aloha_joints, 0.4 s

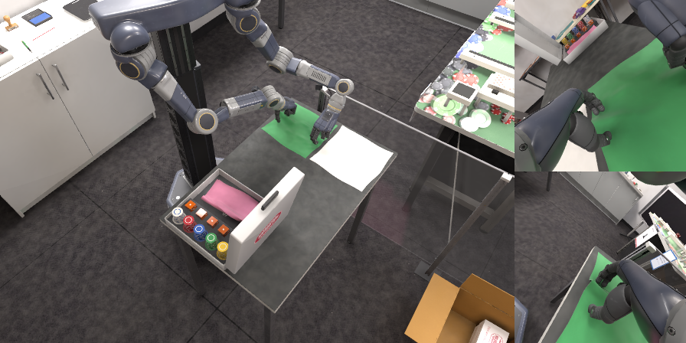R joints -42 43 -61 52 53 -44 -25, 205 316 15, 0 1 -100, -24 97 1, 43, tips 15 17 124, 24 75 125, 6 75 124, -10 40 61, -21 39 55. L joints 76 34 -60 65 66 -92 -101, 394 365 15, 0 -1 -100, -24 97 -1, 41, tips 15 -20 124, 23 -76 125, 7 -76 124, -10 -40 61, -21 -39 55. Torso joints 666. Base. Camera 1180 -493 1284, -50 34 -80, 58 81 -2
[1.331, 0.592, -1.054, 1.142, 1.157, -1.599, -1.768, 0.43, 0.015, -0.020, 0.124, 0.023, -0.076, 0.125, 0.007, -0.076, 0.124, -0.010, -0.040, 0.061, -0.021, -0.039, 0.055, -0.726, 0.758, -1.073, 0.910, 0.925, -0.768, -0.430, 0.45, 0.015, 0.017, 0.124, 0.024, 0.075, 0.125, 0.006, 0.075, 0.124, -0.010, 0.040, 0.061, -0.021, 0.039, 0.055, 0.666, 0.000, 0.000, 0.000]

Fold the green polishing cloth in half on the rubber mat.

[1.329, 0.592, -1.052, 1.134, 1.163, -1.599, -1.773, 0.46, 0.015, -0.020, 0.124, 0.023, -0.076, 0.125, 0.007, -0.076, 0.125, -0.010, -0.040, 0.066, -0.021, -0.039, 0.058, -0.731, 0.754, -1.072, 0.899, 0.931, -0.754, -0.441, 0.23, 0.015, 0.025, 0.123, 0.023, 0.073, 0.125, 0.006, 0.072, 0.124, -0.010, 0.040, 0.058, -0.021, 0.040, 0.053, 0.666, 0.000, 0.000, 0.000]
